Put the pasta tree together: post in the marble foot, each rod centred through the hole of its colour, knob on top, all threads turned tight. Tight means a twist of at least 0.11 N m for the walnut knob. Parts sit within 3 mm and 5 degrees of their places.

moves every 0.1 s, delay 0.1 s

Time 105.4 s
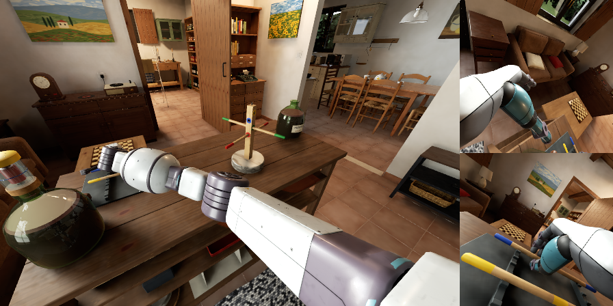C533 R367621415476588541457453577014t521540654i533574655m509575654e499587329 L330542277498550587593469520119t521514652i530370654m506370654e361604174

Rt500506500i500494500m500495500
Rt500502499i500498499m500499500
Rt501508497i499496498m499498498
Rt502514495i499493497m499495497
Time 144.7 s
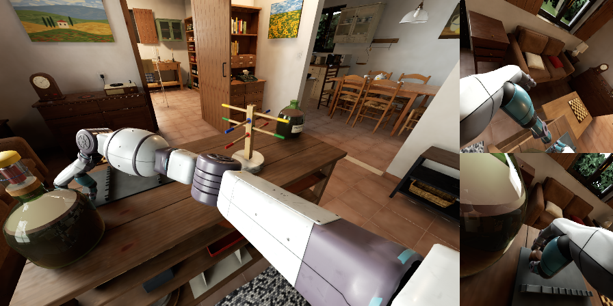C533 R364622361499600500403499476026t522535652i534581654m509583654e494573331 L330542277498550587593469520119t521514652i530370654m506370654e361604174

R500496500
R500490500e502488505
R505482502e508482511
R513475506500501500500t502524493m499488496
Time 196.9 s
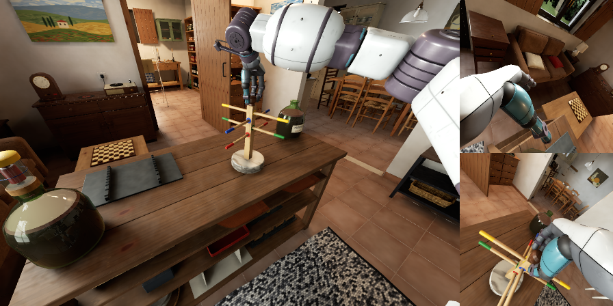C533 R526546426500600500561500580040t521528653i534588655m509589655e604511341 L330542277498550587593469520119t521514652i530370654m506370654e361604173

R499484500
R496478502500499499500
R487473506499498498500
R478472510498497496500
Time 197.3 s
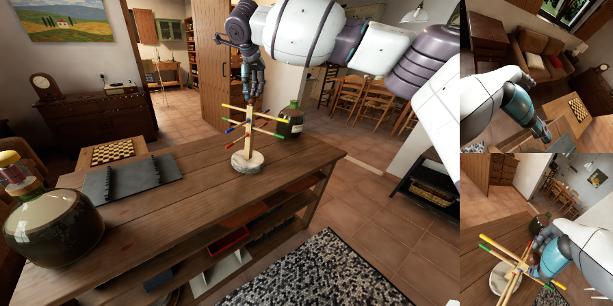C533 R526540426501600500560500580045t521525653i534591655m509591655e602509341 L330542277498550587593469520119t521514652i530370654m506370654e361604173

R468472514498495494500e456479507
R462475517498494492500e447478507
R460481516497493491500e443482506
R461489515497492490500
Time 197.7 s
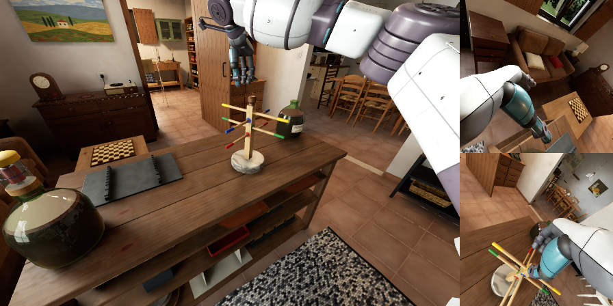C533 R514528431509600496555499584045t521525653i534591655m509591655e584501344 L330542277498550586593469521119t521514652i530370654m506370654e361603173

R463502514497490489500
R464513513496489488500
R465526511496489487500
R466534509496488486500
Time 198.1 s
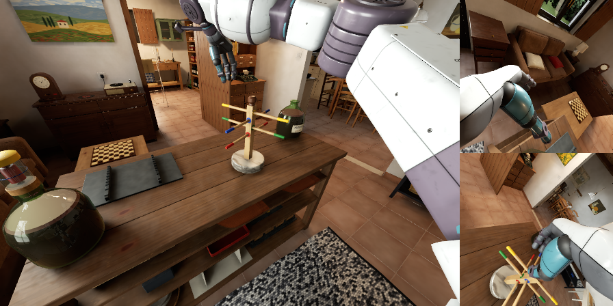C533 R499527437525597492543497590045t521525653i534591655m509591655e561499346 L330542277498550586593469521119t521514652i530370654m506370654e361603174

R467538507495488485500e457514502
R468538507495488485500e456515500
R468538506495488486500e456520500
R468539506495487486500e457523499
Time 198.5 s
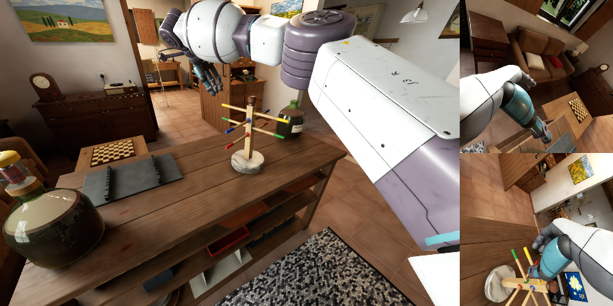C533 R486541440546588490526497596045t521525653i534591655m509591655e541505347 L330542277498550586593469521119t521514652i530370654m506370654e361603173

R474539507495488486500e460522497
R482538508495489487500
R497537509496490489500
R511534510497491491500
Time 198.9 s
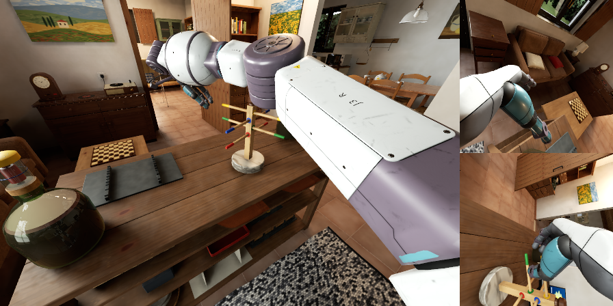C533 R476557444565576492509502600045t521525653i534591655m509591655e524515346 L330542277498550586593469521119t521514652i530370654m506370654e361603173

R525532511498493493500
R530529510498495495500
R526522508498497497500e521504506
R516514505499498498500
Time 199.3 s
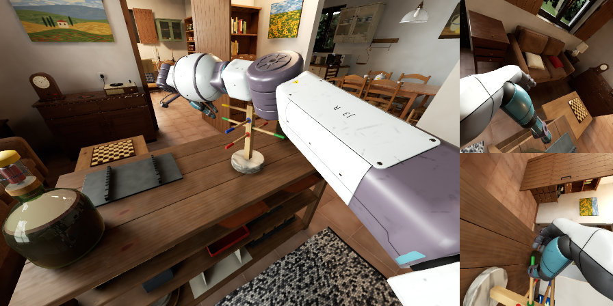C533 R484570448574568497499505600045t521525653i534591655m509591655e529522349 L330542277498550587593469520119t521514652i530370654m506370654e361603173

R506506502
R502502500
R500500500500500500500
hold
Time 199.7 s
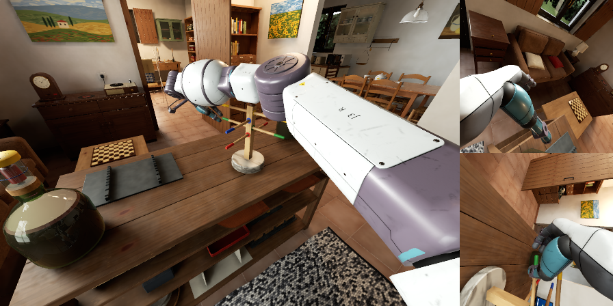C533 R488574450575566498498506600045t521525653i534591655m509591655e533522350 L330542277498550587593469520119t521514652i530370654m506370654e361604173

R500500500
R502499500
R504498499
R506497498
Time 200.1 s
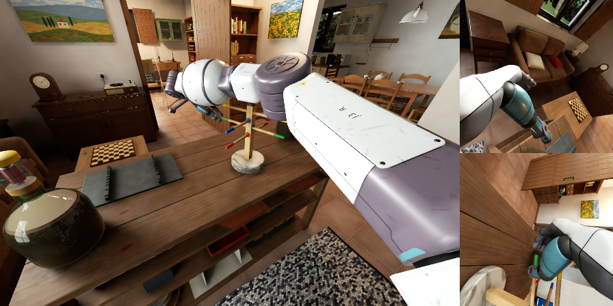C533 R489574450575566498498506600045t521525653i534591655m509591655e533522350 L330542277498550587593469520119t521514652i530370654m506370654e361604173

R508496497
R508497498
R506499498
R503500498
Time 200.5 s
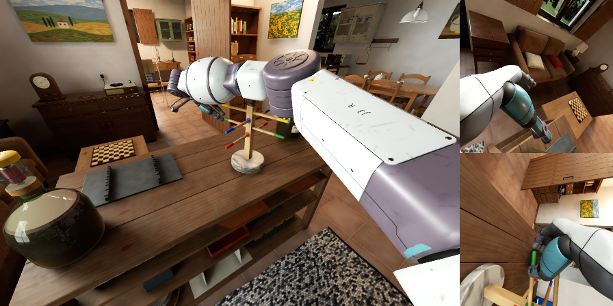C533 R492573449575566498498506600045t521525653i534591655m509591655e538520350 L330542277498550587593469520119t521514652i530370654m506370654e361604174

R502500498
R502500498
R503500498
hold
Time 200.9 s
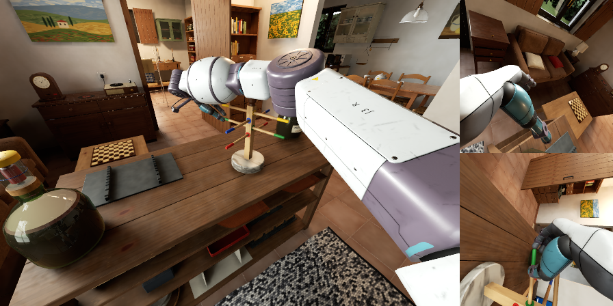C533 R493573448575566498497506600045t521525653i534591655m509591655e540520350 L330542277498550587593469520119t521514652i530370654m506370654e361604174

hold
hold
R495498502
R489495504
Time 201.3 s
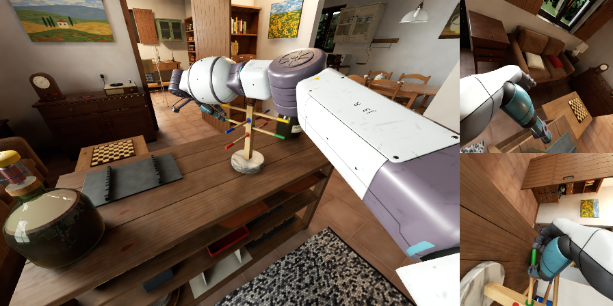C533 R493573448575566498498506600045t521525653i534591655m509591655e540520350 L330542277498550587593469520119t521514652i530370654m506370654e361604173

R481490505
R474484503
R470476494
R469470485
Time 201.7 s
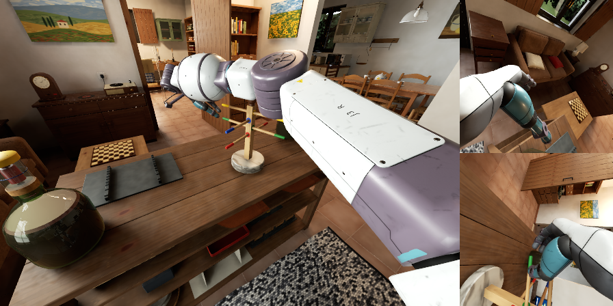C533 R484568449575566497498507600045t521525653i534591655m509591655e531521349 L330542277498550586593469520119t521514652i530370654m506370654e361603173

R471466481e478482490
R471467480
R471467481
R473471482
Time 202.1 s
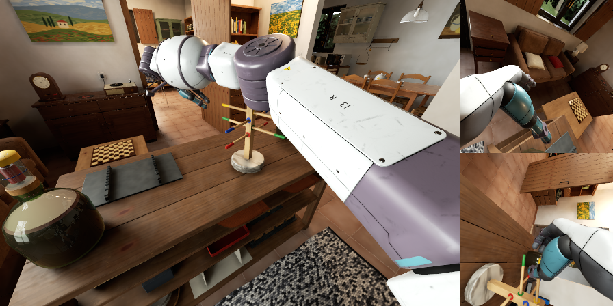C533 R472553441575566498497506600045t521525653i534591655m509591655e521514345 L330541277498550587593469520119t521514652i530370654m506370654e361603174

R480478487
R488487492
R495495496
hold
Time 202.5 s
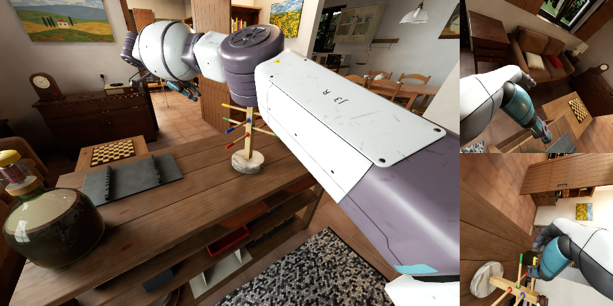C533 R464545436575566498497506600045t521525653i534591655m509591655e514511341 L330542277498550587593469520119t521514652i530370654m506370654e361603174

R500500501
hold
hold
hold
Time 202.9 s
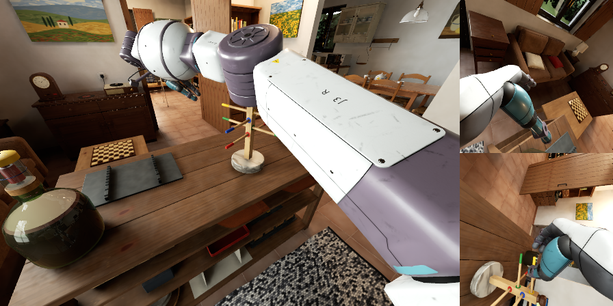C533 R464545436575566497498506600045t521525653i534591655m509591655e513511340 L330542277498550587593469520119t521514652i530370654m506370654e361603173

hold
hold
hold
hold
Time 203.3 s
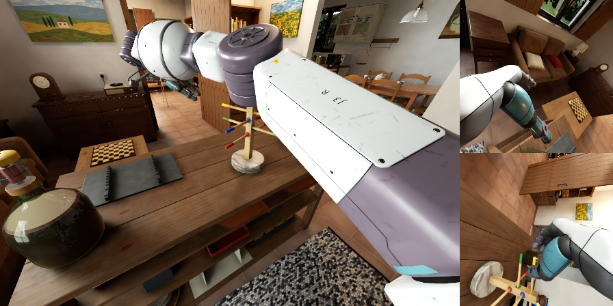C533 R464545436575566498498506600045t521525653i534591655m509591655e513511340 L330542277498550587593469520119t521514652i530370654m506370654e361603173

hold
hold
hold
hold
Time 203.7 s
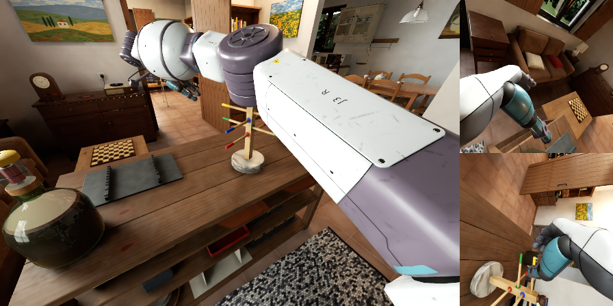C533 R464545436575566498498506600045t521525653i534591655m509591655e513511341 L330542277498550587593469520119t521514652i530370654m506370654e361603173

done
